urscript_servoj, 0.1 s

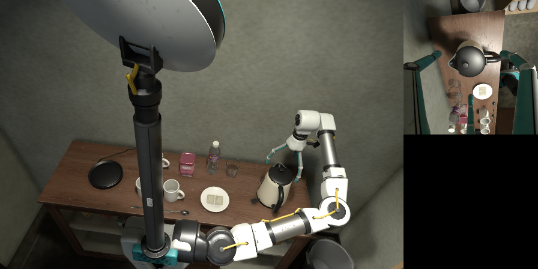R joints 127 72 -106 79 -84 107 40, 507 -498 277, 0 0 -100, -82 57 0, 161, tips 0 -87 199, 75 43 200, -75 43 200. Torso joints 302. Base. Camera -339 -132 1289, 70 3 -72, 11 -99 6
servoj([2.2210, 1.2625, -1.8421, 1.3704, -1.4652, 1.8720, 0.7059])
rq_move(21)
set_thumb([0.000, -0.087, 0.199])
set_index([0.075, 0.043, 0.200])
set_middle([-0.075, 0.043, 0.200])
set_torso([0.302])
set_base([0.000, 0.000, 0.0000])

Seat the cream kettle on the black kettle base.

servoj([2.1897, 1.2775, -1.8574, 1.3968, -1.4667, 1.8239, 0.7163])
rq_move(22)
set_thumb([0.000, -0.085, 0.199])
set_index([0.074, 0.043, 0.200])
set_middle([-0.074, 0.043, 0.200])
set_base([0.000, 0.000, -0.0001])
